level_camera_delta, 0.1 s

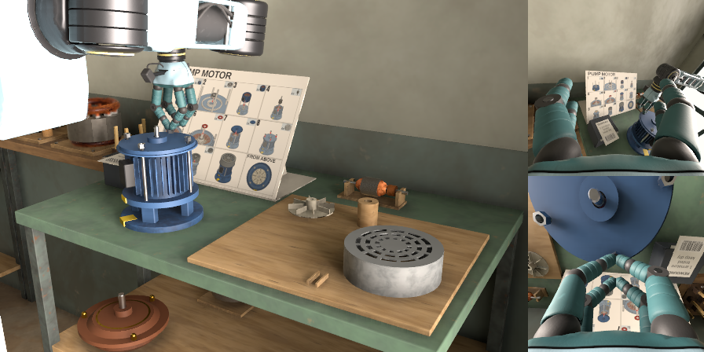R -197 283 1220, 0 100 -1, -87 0 49, 0, tips 19 -6 130, 19 6 130, -19 5 131, -19 -5 130. L -516 68 1336, 93 7 35, 36 -31 -88, 112, tips 19 66 131, 19 -66 131, -19 -66 131, -19 66 131. Base. Camera 472, 0 32 95, 100 1 0

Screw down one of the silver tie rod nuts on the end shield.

R499503501500499500500t499513494i500480488m500480489r500521488 L500500501500500500500 B500500500
